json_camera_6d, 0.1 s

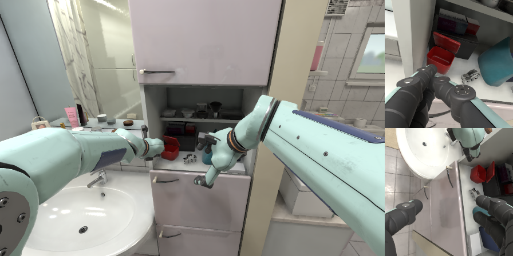R 32 112 538, -41 45 80, 21 -80 56, 89, tips 0 -56 176, 15 55 178, -15 55 178. L -133 95 745, 22 16 96, 95 -27 -18, 0, tips 0 -27 171, 15 -30 191, -15 -32 192. Camera 515, 0 -92 -40
{"right": {"position": [0.032, 0.112, 0.538], "rotation": [-0.887, -0.400, -0.231, 0.215, -0.800, 0.561], "gripper": 0.089, "thumb": [0.000, -0.056, 0.176], "index": [0.015, 0.055, 0.178], "middle": [-0.015, 0.055, 0.178]}, "left": {"position": [-0.133, 0.095, 0.745], "rotation": [-0.232, -0.950, 0.209, 0.947, -0.270, -0.176], "gripper": 0.000, "thumb": [0.000, -0.027, 0.171], "index": [0.015, -0.030, 0.191], "middle": [-0.015, -0.032, 0.192]}}

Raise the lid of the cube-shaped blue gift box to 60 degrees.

{"right": {"position": [0.053, 0.106, 0.522], "rotation": [-0.898, -0.378, -0.226, 0.194, -0.800, 0.567], "gripper": 0.088, "thumb": [0.000, -0.056, 0.176], "index": [0.015, 0.055, 0.178], "middle": [-0.015, 0.055, 0.178]}, "left": {"position": [-0.133, 0.095, 0.745], "rotation": [-0.232, -0.950, 0.208, 0.947, -0.269, -0.177], "gripper": 0.000, "thumb": [0.000, -0.040, 0.161], "index": [0.015, -0.018, 0.189], "middle": [-0.015, -0.020, 0.191]}}
